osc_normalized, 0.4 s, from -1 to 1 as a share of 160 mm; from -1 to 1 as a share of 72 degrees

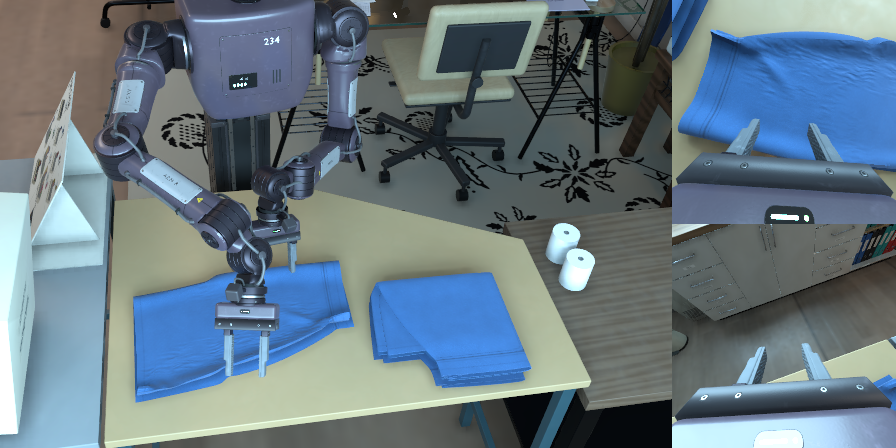R 774 -197 184, 69 -23 -69, -40 -91 -9, 50. L 453 -52 72, 34 -6 -94, 6 -99 8, 69. Base. Camera 1596 -366 1363, -67 27 -69, 33 94 5

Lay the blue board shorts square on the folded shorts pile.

[-0.283, 0.114, -0.308, 0.048, 0.207, 0.130, 0.09, 0.000, 0.000, 0.000, 0.000, 0.000, 0.000, -0.25, 0.000, 0.000, 0.000]
